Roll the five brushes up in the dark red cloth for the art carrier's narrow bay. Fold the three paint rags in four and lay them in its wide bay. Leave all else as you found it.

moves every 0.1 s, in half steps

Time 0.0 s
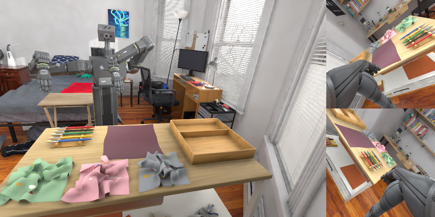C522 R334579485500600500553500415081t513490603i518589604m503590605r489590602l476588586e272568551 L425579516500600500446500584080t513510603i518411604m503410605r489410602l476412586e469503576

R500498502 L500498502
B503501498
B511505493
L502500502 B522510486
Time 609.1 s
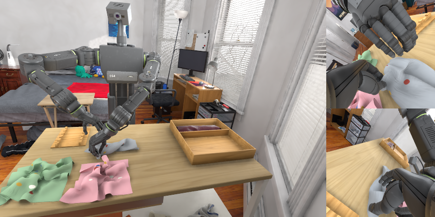C522 R425606419500600502597499524054t512506604i518572605m503573605r490573602l477574592e345537448 L439617396500600500596500527000t514464603i517451606m505454605r489459603l477458592e485551468

R479480496506514497500e483492509 L520446519499496504500
R477478494507516497500e483492509 L522440518499496506500
R476476492509516496500e483488509 L524436520499496506500
R479474494509516496500 L526436520497494507500
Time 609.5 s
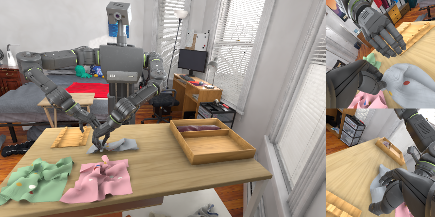C522 R421603418503600506599497516054t512506604i518572605m503573605r490573602l477574592e341536450 L442608399497600499596503529000t514464603i517451606m505454605r489459603l477458592e500547468

R480474493509518494500 L526436520497494507500
R487476496509518494500 L526440518499492508500
R489476496511520494500 L523440516499492508500
R493476495513520495500 L525442516499488508500
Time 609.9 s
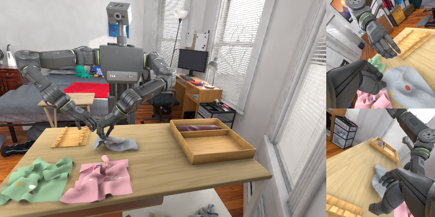C522 R419599416507599511600493505054t512506604i518572605m503573605r490573602l477574592e338534452 L446598401494600497594507533000t514464603i518451606m505454605r489459603l477458592e511541470

R493476493515522493500 L525442516499486508500
R494474491515524493500 L528442517502482510500
R496474489517526491500 L528440517502478512500
R498474488519526490500 L528440517502476512500
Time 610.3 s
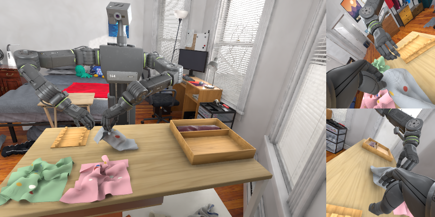C522 R418595415512598518599489491054t512506604i518572605m503573605r490573602l477574592e336534454 L450588403489599497590511542000t514464603i518451606m505454605r489459603l477458592e520536473

R498474488518528488500 L530440517502472512500
R497474486518528488500 L530440517503470514500
R497474486518530487500 L530442517503470514500
R497474486520530486500 L528440517503468516500
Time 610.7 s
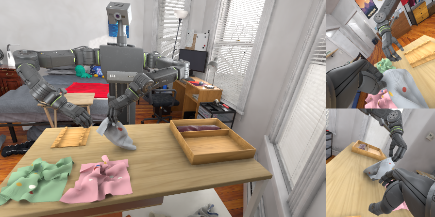C522 R417591413522594526595485474054t512506604i518572605m503573605r490573602l477574592e334534455 L455579406483598495581517556000t514464603i517451606m505454605r489459603l477458592e528530477

R498474488519530484500 L528444517503468514500e538454528
R500474488517528485500 L525444516501468514500
R500476490516528485500 L523446516500468512500
R500478490516528487500 L521448514498468513500
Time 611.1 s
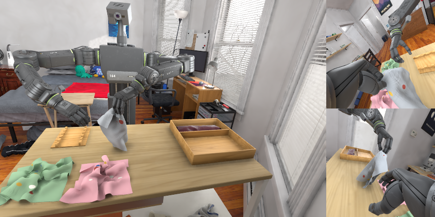C522 R417587410535589531588480457054t512506604i518572605m503573605r490573602l477574592e332535457 L459570408476597492568522570000t514464603i517451606m505454605r489459603l477458592e535522482

R501478492516528485500 L523450514498468513500
R503476493516528485500 L521448512498464513500
R505474493515530483500 L521446514498462511500
R507474493517532483500 L521446514496458511500e513450528
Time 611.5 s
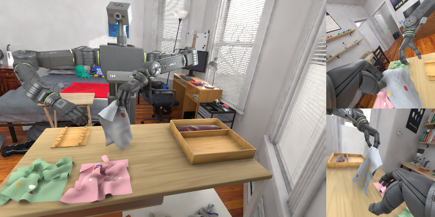C522 R418583409547582532578478442054t512506604i518572605m503573605r490573602l477574592e330535460 L462561409472595486551527581000t514464603i517451606m505454605r489459603l477458592e538514487

R509474494517532481500 L519446515496456511500e515464528
R509474496514532479500 L519448513494456511500e514482522
R509476496514532479500 L518448511494456511500e516492519
R509478496512530479500e487514517 L516452511494458511500
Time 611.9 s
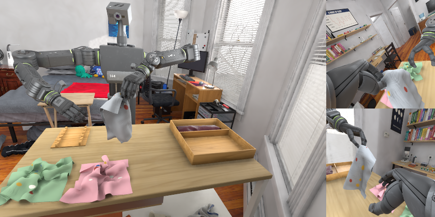C522 R420579407562573529563476426054t512506604i518572605m503573605r490573602l477574592e327535462 L465553411472593477529532590000t514464603i517451606m505454605r489459603l477458592e541510492

R509480496511528482500e492516512 L516454511494460509500
R509480496507524482500e492516512 L512460510493464507500
R508482499505520485500e494510509 L512466508493470505500
R506486501504516489500e494510509 L509474506495478505500
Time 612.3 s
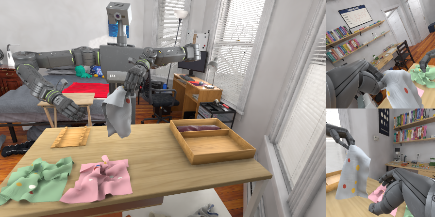C522 R421576406572565523549474417054t512506604i518572605m503573605r490573602l477574592e325537465 L467546412473591467507536593000t514464603i517451606m505454605r489459603l477458592e542509493

R504492501505512493500 L507482505496484503500
R504494501
hold
L501498504
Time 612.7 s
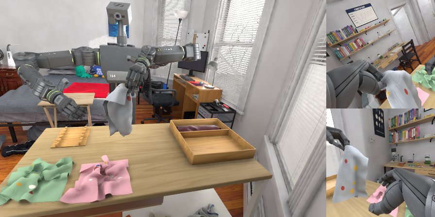C522 R422575406575562520544475414054t512506604i518572605m503573605r490573602l477574592e325538466 L468544412474590464501537593000t514464603i517451606m505454605r489459603l477458592e542508493

hold
hold
hold
hold
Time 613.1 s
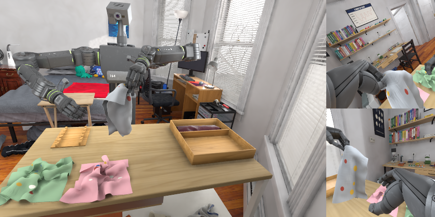C522 R422574406575562520544475414054t512506604i518572605m503573605r490573602l477574592e325538465 L468544412475590464501537593000t514464603i517451606m505454605r489459603l477458592e542508493

hold
hold
hold
hold
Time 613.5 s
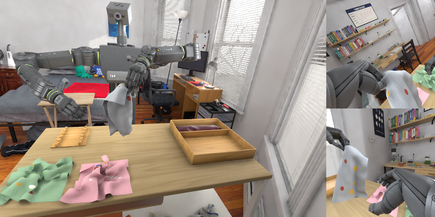C522 R422574406575562520544475414054t512506604i518572605m503573605r490573602l477574592e325538465 L468544412475590464501537593000t514464603i517451606m505454605r489459603l477458592e542508493

hold
hold
hold
hold
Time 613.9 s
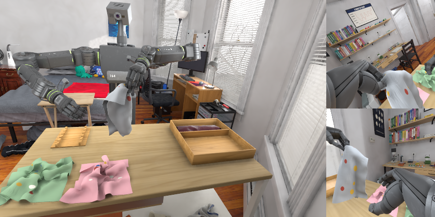C522 R422574406575562520544475414054t512506604i518572605m503573605r490573602l477574592e325538465 L468544412475590464501537593000t514464603i517451606m505454605r489459603l477458592e542508493

hold
hold
R502500502t500502500i500499500
R507502497502498498500t500507500i500494500m500494500r500494500l500494500
R515508491504494497500m500490500r500490500
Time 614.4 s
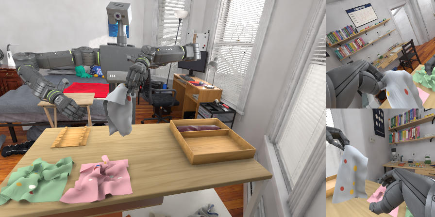C522 R423575405576562521545475414047t513510604i518569605m503570605r490570602l477571592e325538465 L468544412475590464501537593000t514464603i517451606m505454605r489459603l477458592e542508493

R527514481509488496500t500506500i500494500m500495500r500495500l500495500
R538524473516484497500t500504500i500495500m500495500r500495500l500495500e551540456
R549528467520480496500i500499500m500499500e566550449
R553532468522480496500t501515498i499493499m500495499e574556450
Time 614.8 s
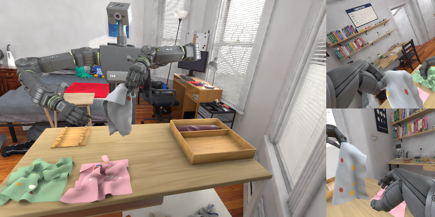C522 R429579401574558534552481417037t513515604i518564605m504564605r490563602l477565592e332544459 L468544412475590464501537593000t514464603i517451606m505454605r489459603l477458592e542508493

R552532474522480496500t500500501i499500500m500499500e575552456
R548530483520482498500t501511498i500493499m500496499e572548462
R544528494518484501500t500495501i500501501m500501501
R539524501518486501500t500496500m500501500
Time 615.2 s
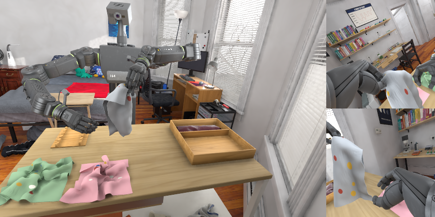C522 R436584398570552548561490421028t513521604i517561605m504562605r490563602l477565592e343552453 L468544412475590464501537593000t514464603i517451606m505454605r489459603l477458592e542508493

R534522506518486501500
R532520508516488501500
R532518508514490501500
R532518510511494502500
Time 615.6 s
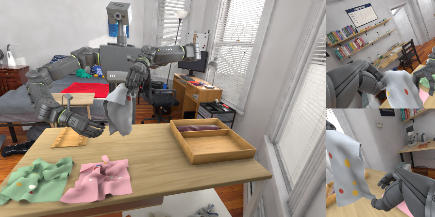C522 R442587400567547558566498425034t513516604i517562606m503563605r490563602l477565592e351554450 L468544412475590464501537593000t514464603i517451606m505454605r489459603l477458592e542508493

R534520516
R535522522502498502500
R535522526
R534522530
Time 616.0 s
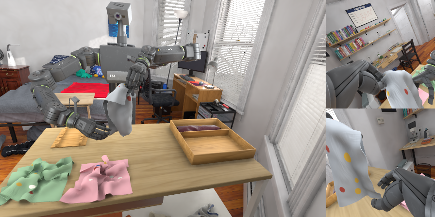C522 R447591403566547559567500426034t513516604i517562606m503563605r490563602l477565592e354556449 L468544412475590464501537593000t514464603i517451606m505454605r489459603l477458592e542508493

R528518529
R521514525
R511508516
hold
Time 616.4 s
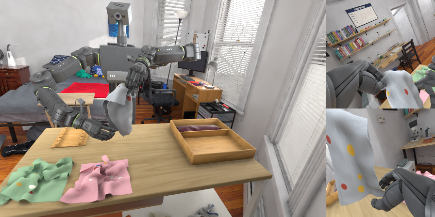C522 R451593406565547559567500426034t513516604i517562606m503563605r490563602l477565592e355558449 L468544412475590464501537593000t514464603i517451606m505454605r489459603l477458592e542508493

hold
R500498502
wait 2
R503498504t500505500i500494499m500496500r500494500l500495500
hold
R503498506i500494500m500496500r500494500l500495500
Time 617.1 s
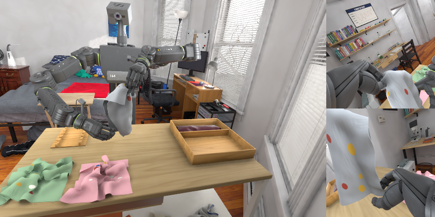C522 R451593406566547559567500426025t513520604i517557605m504560605r490558602l477560592e355558449 L468544412475590464501537593000t514464603i517451606m505454605r489459603l477458592e542508493

R503498506t500504500i500496500m500496500r500494500l500495500
Ri500496500m500496500r500494500l500495500
Rt500503500i500495500m500496500r500494500l500495500
Rt500504500i500496500m500496500r500494500l500495500
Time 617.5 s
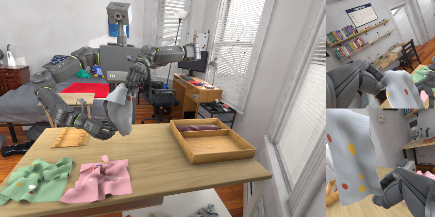C522 R451593407566547559567500426017t513523604i517552605m504555605r490551603l477554592e355558449 L468544412475590464501537593000t514464603i517451606m505454605r489459603l477458592e542508493

Ri500496500m500496500r500494500l500495500
Rt500504500i500495500m500496500r500494500l500495500
Rt500504500i500495500m500495500r500494499l500495500
Rt500504500i500495500m500495500l500495500
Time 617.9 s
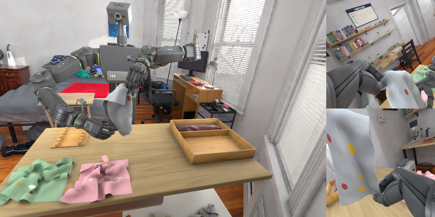C522 R451593407566547559567500426007t513528604i517546605m504550605r489543602l477548592e355558449 L468544412475590464501537593000t514464603i517451606m505454605r489459603l477458592e542508493

Rt500504500i500495500m500495500l500495500
Rt499504500i500495499m500495500r500495500l500494500
Rt499504500i500494499m500495500l500494500
Rt500505500m500495500
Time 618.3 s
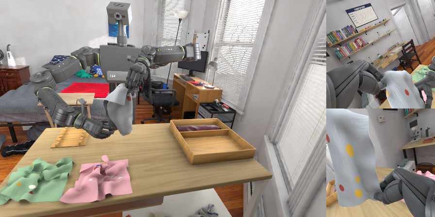C522 R451593407566547559567500426000t513531605i518543606m503544606r489539602l476541592e355558449 L468544412475590464501537593000t514464603i517451606m505454605r489459603l477458592e542508493

Rt500506500i500495499m500495500
Rt500504499m500494499
Rt501519493i499489496m500493497
Rt504535482i497482491m501489494
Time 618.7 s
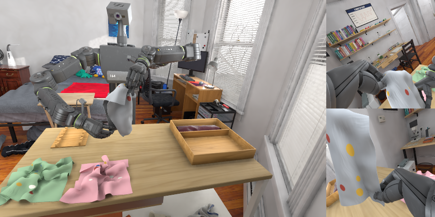C522 R451593407566547559567500426000t513530606i518541605m503542607r489538602l476540592e355558449 L468544412475590464501537593000t514464603i517451606m505454605r489459603l477458592e542508493

Rt507545471i496476486m502486491
hold
Rt506543472
R496496501498500500500
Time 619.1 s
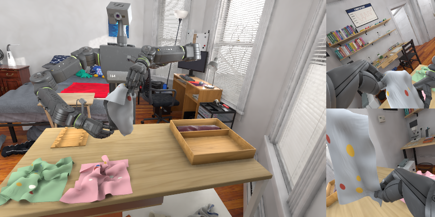C522 R451593407566547559567500426000t513533605i518541605m502543607r489538602l476540592e355558449 L468544412475590464501537593000t514464603i517451606m505454605r489459603l477458592e542508493

R490492500496502501500
R479486498494504501500e482484501
R469480496492506501500
R463474497490506502500
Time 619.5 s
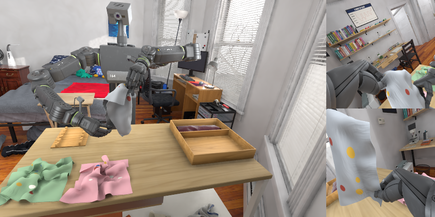C522 R448591406567549556565498424000t513534605i518541605m502543607r489538602l476540592e352556450 L468544412474590464501537593000t514464603i517451606m505454605r489459603l477458592e542508493

R460472495488508502500
R461466497485508505500
R463462497483510505500
R463452499481512506500
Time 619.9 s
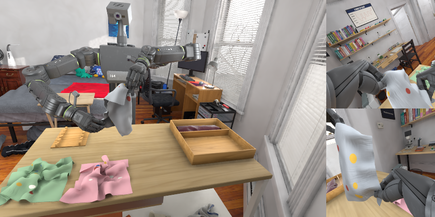C522 R441586405568555548561493421000t513534605i518541605m502543607r489538602l476540592e345552452 L468544412474590464501537593000t514464603i517451606m505454605r489459603l477458592e542508493

R462444501479514506500
R462434501475516509500
R460432503474518511500
R462430505474520511500
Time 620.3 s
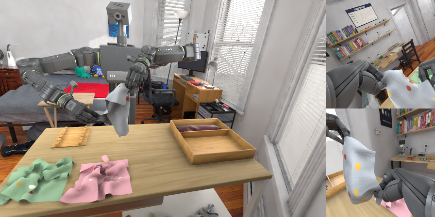C522 R435576404569565533554485417000t513534605i518541605m502542606r489538602l476540592e337544455 L468544412474590464501537593000t514464603i517451606m505454605r489459603l477458592e542508493

R464430505476520511500e456424525
R469434506478518510500
R472440505479516510500
R481454506483512507500m502489493
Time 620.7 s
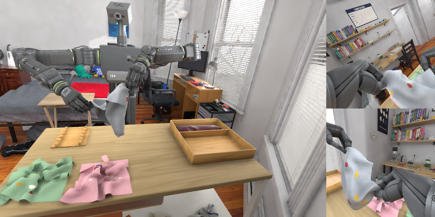C522 R429566404567572517547477415000t514535605i518541605m503539605r489538602l476540592e330532459 L468544412475590464501537593000t514464603i517451606m505454605r489459603l477458592e542508493

R487466505489510506500
R493480503
hold
hold
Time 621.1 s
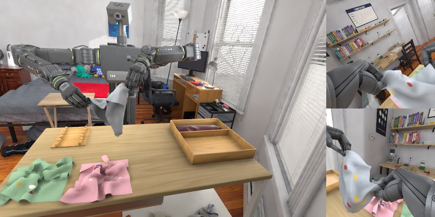C522 R428563404566574512544475414000t514535605i518541605m503539605r489538602l476540592e328528461 L468544412475590464501537593000t514464603i517451606m505454605r489459603l477458592e542508493

R500498502498500500500
hold
hold
R503498504
hold
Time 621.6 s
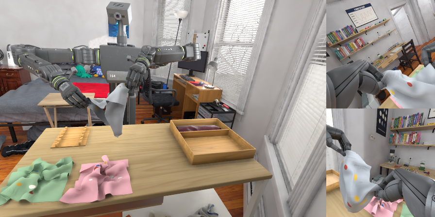C522 R428563403566574512544474414000t514535605i518541605m503539605r489538602l476540592e328528461 L468544412475590464501537593000t514464603i517451606m505454605r489459603l477458592e542508493

hold
hold
hold
R501492504498502500500 Lt503470481i499521490m499509495r500499500l499498500
R501484504 Lt500489493i500507496m499498498r499489501l498492501
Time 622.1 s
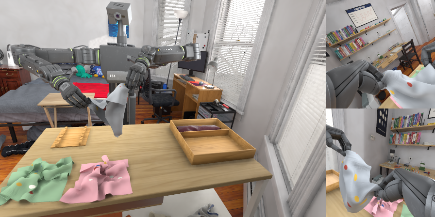C522 R428563403566574512544474414000t514535605i518541605m503539605r489538602l476540592e328528461 L468544412475590464501537593000t514464603i517451606m504454605r489458603l477457592e542508493

R498470502494504501500 Lt499514501i500489499m499487500r499480501l499481501
R499458504492504501500 L503498504t498523502i500483500m500483501r500480500l500479500
R499448504490506502500 Lt498527502i500482500m500482501r501487499
R499442504488506502500 L505498503t499515501i500490500m500491500r501492499l501492499
